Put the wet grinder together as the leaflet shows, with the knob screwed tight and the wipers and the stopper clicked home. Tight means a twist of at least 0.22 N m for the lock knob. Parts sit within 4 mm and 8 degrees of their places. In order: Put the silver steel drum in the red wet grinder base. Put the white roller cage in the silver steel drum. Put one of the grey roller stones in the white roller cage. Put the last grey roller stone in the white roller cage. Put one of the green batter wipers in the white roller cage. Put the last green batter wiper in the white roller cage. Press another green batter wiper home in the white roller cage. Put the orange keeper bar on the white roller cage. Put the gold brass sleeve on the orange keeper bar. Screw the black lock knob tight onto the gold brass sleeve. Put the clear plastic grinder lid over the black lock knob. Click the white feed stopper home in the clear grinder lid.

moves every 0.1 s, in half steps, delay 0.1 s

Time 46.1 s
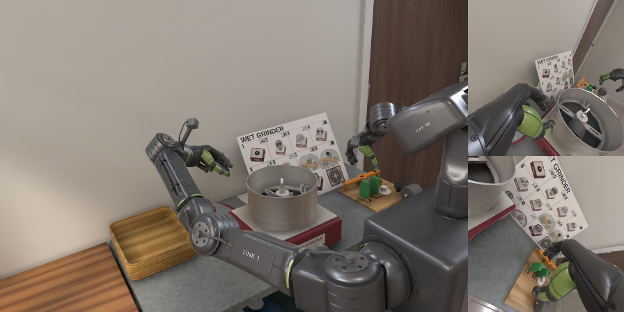C524 R599636528528595513450503587068t515505624i524588625m507588625r490540566l479539559e670601494 L486621502574567496497498400027t515474624i524433625m506432625r490460566l479461559e483619420

R588542533503502495500
R588544533503502495500
R588544533503500495500
R588546533503500495500
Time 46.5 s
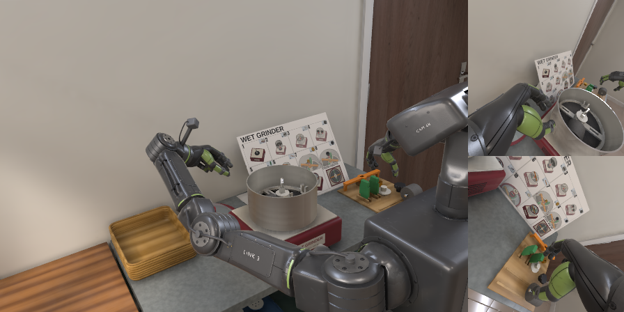C524 R616645534531594515451502587068t515505624i524588625m507588625r490540566l479539559e686608485 L487621502574567496497498400027t515474624i524433625m506432625r490460566l479461559e483619420

R586546533504502497500
R584548532504500497500
R573544527
R560538521
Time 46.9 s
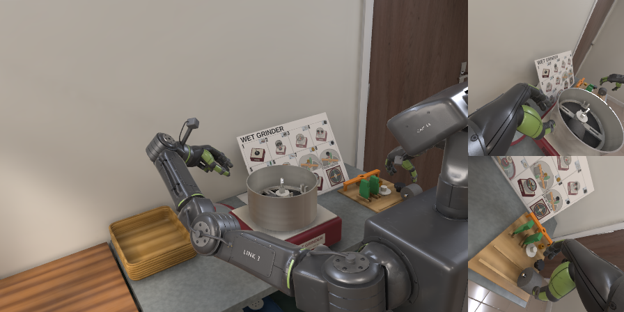C524 R638657542534593517451502587068t515505624i524588625m507588625r490540566l479539559e697613474 L487621502574567496497498400027t515474624i524433625m506432625r490460566l479461559e483619420

R543526514
R528518508
R513510504
R506506501
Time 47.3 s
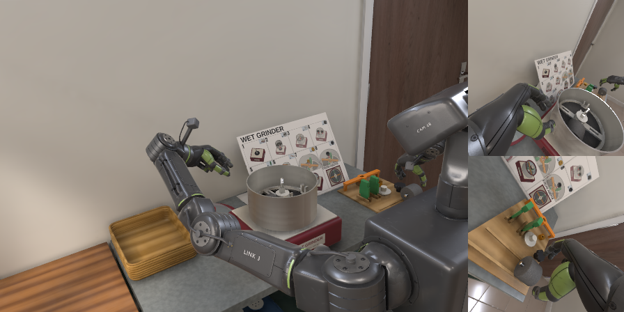C524 R646663546534593517451502587068t515505624i524588625m507588625r490540566l479539559e701614469 L487621502574567496497498400027t515474624i524433625m506432625r490460566l479461559e483619420

hold
hold
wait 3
R495496497
hold
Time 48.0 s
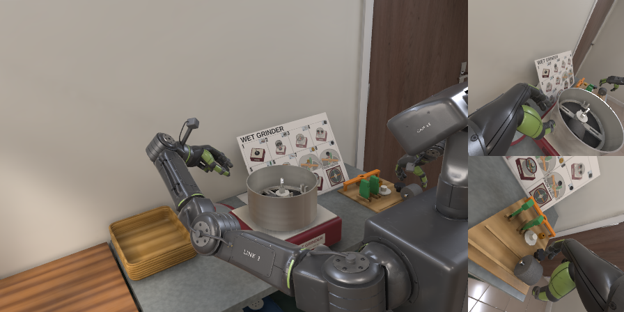C524 R647664546534593517451502587068t515505624i524588625m507588625r490540566l479539559e702614469 L487621502574567496497498400027t515474624i524433625m506432625r490460566l479461559e483619420

hold
hold
R497514496
R497530494
